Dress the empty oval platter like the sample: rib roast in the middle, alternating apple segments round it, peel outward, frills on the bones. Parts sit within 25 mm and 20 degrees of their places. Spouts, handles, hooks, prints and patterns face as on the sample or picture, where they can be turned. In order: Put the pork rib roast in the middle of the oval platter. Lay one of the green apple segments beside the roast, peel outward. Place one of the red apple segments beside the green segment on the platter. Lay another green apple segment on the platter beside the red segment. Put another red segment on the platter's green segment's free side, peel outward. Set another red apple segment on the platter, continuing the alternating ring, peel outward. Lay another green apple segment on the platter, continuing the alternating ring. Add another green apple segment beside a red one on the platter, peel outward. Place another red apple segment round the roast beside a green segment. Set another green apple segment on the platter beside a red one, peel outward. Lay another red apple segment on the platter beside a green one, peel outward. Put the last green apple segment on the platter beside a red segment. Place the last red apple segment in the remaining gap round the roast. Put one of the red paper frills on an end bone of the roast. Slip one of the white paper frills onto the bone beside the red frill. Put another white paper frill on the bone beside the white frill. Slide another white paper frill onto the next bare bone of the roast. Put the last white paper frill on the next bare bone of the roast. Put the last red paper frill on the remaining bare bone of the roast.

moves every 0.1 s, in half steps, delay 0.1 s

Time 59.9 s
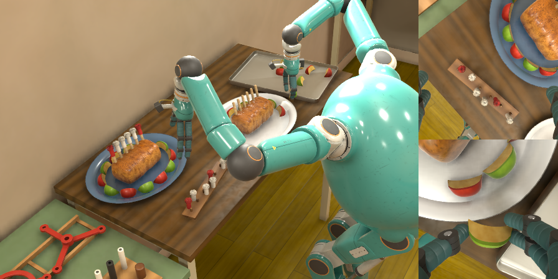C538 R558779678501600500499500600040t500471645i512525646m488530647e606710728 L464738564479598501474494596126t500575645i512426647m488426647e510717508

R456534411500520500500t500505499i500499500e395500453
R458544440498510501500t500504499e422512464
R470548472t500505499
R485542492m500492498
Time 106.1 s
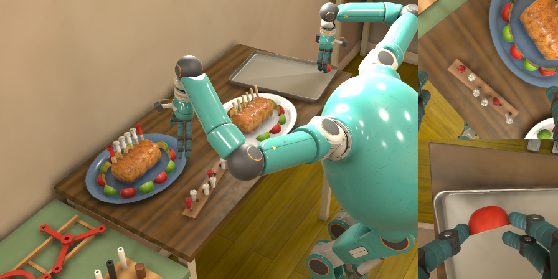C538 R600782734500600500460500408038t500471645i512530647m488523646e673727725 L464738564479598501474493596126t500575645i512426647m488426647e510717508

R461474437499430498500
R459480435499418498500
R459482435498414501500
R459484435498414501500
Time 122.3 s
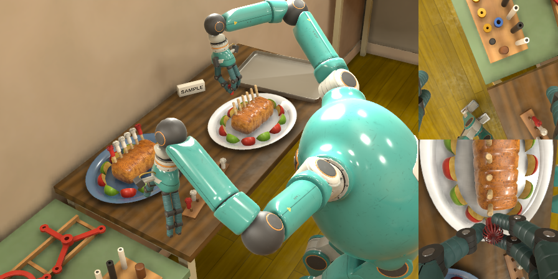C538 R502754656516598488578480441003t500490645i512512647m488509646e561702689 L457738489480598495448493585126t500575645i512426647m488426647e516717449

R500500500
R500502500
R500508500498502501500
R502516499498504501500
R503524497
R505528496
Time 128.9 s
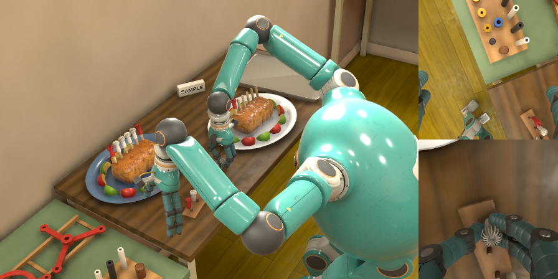C538 R493788597500600500579500439003t500490646i512509646m488511647e528699654 L457738489480598495448493585126t500575645i512426647m488426647e516717449

R500496500t500503499
R500490500
R500474500
R501456502
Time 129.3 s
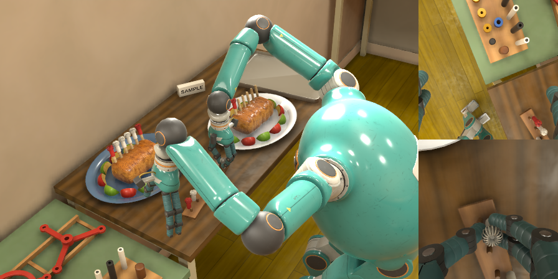C538 R493787597500600500579500439003t500490646i512509646m488511647e529698655 L457738489480598495448493585126t500575645i512426647m488426647e516717449

R504436511
R506420527e539468525
R512418557497500497500e548486559
R516422585494500494500e553506584
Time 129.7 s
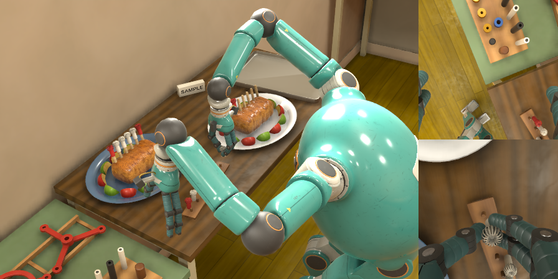C538 R494772601500600500579500439003t500490646i512508646m488511647e537694662 L457738489480598495448493585126t500575645i512426647m488426647e516717449

R519436607493500492500
R521448615492500488500t500505498
R522456617491502486500
R520462619492502488500m500495498
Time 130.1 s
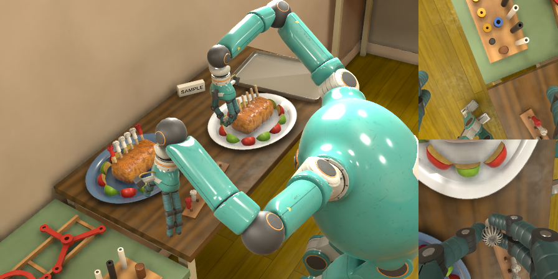C538 R499759624507600493579490439003t500490646i512508646m488511647e550697680 L457738489480598495448493585126t500575645i512426647m488426647e516717449

R523468621493500490500e562518552
R522472619493500490500
R521480609
R518494591499500496500
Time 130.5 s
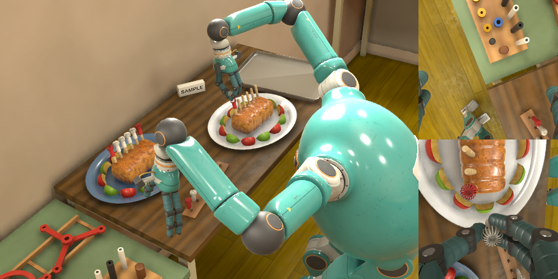C538 R504752650514598487577481440003t500490646i512508646m488511647e563702691 L457738489480598495448493585126t500575645i512426647m488426647e516717449

R510506560
R504514528i500498500
R500512508t500504498
hold
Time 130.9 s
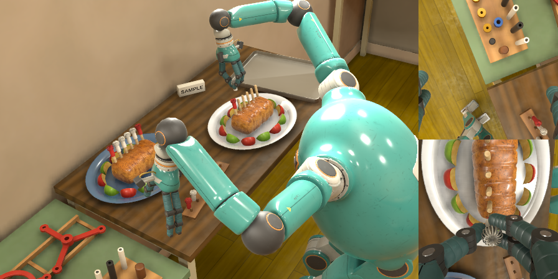C538 R506754661515598487577480440003t500490646i512509647m488511647e566705693 L457738489480598495448493585126t500575645i512426647m488426647e516717449

hold
R500500500
hold
R500506500502502499500
R501512497
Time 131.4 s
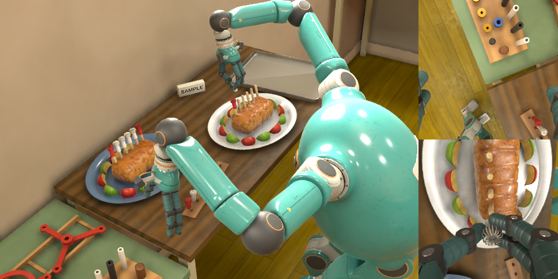C538 R506754661515598487577480440003t500490645i512509647m488511647e566705693 L457738489480598495448493585126t500575645i512426647m488426647e516717449

R503520497
R505528496
R505532496
R507530496500502500500
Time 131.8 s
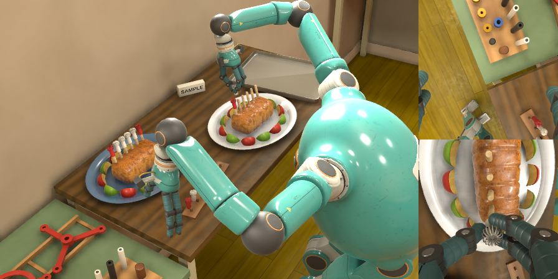C538 R507759660516598488577480439003t500490645i512509647m488511647e567707694 L457738489480598495448493585126t500575645i512426647m488426647e516717449

R506530494e505502503
R505528494
R503520497
R504516499t500503499i500499499m500497499
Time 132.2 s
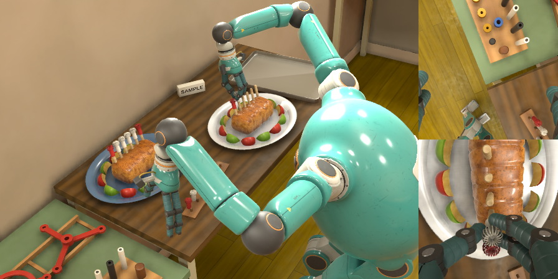C538 R508765659516598488576480438003t500490645i512509647m488511647e567707695 L457738489480598495448493585126t500575645i512426647m488426647e516717449

Rt500501500i500499500m500499500
Rt500499500i500501500m500501500
Rt500498500i500502500m500502500
Rt500497500i500504500m500503500
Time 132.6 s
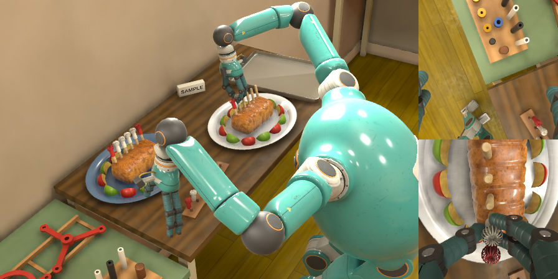C538 R509767659515598488576480438005t500489646i512509647m488512647e568708695 L457738489480598495448493585126t500575645i512426647m488426647e516717449

Rt500496500i500505500m500504500
Rt500495500i500507500m500506500
Rm500503500
Ri500503500
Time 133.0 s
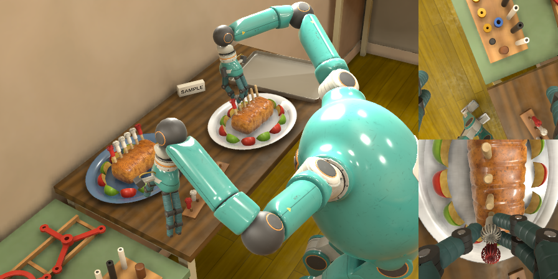C538 R509767659515598488576480438015t500484646i512515647m488517647e568708695 L457738489480598495448493585126t500575645i512426647m488426647e516717449

hold
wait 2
R498492501t500495500i500505500m500504500
R496480501
R492460500
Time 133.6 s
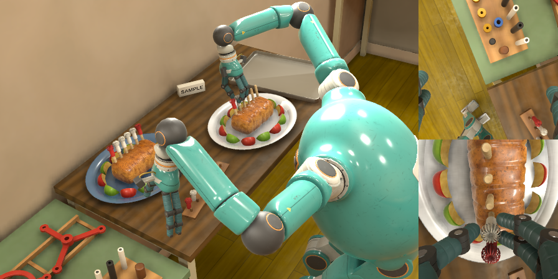C538 R508765659516598488576480438022t500480646i512519647m488519647e567707695 L457738489480598495448493585126t500575645i512426647m488426647e516717449

R490448495
R485460467
R480480435
R472500404503500501500e448474462
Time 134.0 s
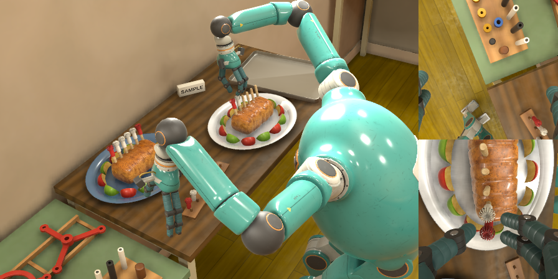C538 R506757655515598488576480438027t500477646i512522647m488521647e562704691 L457738489480598495448493585126t500575645i512426647m488426647e516717449

R471514386503500503500e438470450
R470522377504498505500e432476444
R470526377504498507500e430482438
R470530377504500507500e430484430
